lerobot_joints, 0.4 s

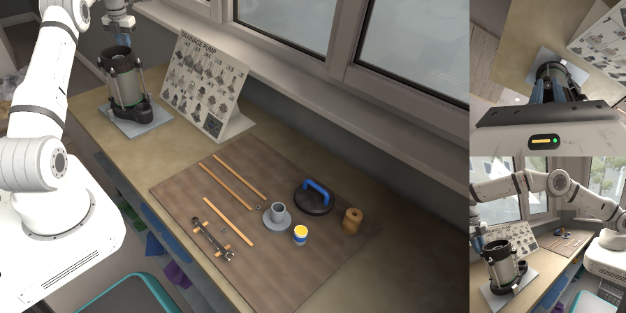R joints -48 59 44 0 77 14, 546 547 239, 0 1 -100, 56 -83 -1, 18. Torso joints 563. Base. Camera 45 -650 809, 49 55 -68, 74 -67 -1
{"j1.pos": -48.3, "j2.pos": 58.7, "j3.pos": 44.2, "j4.pos": 0.3, "j5.pos": 76.8, "j6.pos": 14.3, "grip.pos": 16, "t1.pos": 562.6, "forward.pos": 0.0, "left.pos": 0.0, "turn_left.pos": 0.0}

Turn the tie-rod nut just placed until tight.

{"j1.pos": -48.6, "j2.pos": 58.5, "j3.pos": 44.6, "j4.pos": 0.3, "j5.pos": 76.4, "j6.pos": -24.0, "grip.pos": 8, "t1.pos": 562.6, "forward.pos": -0.1, "left.pos": 0.0, "turn_left.pos": 0.0}
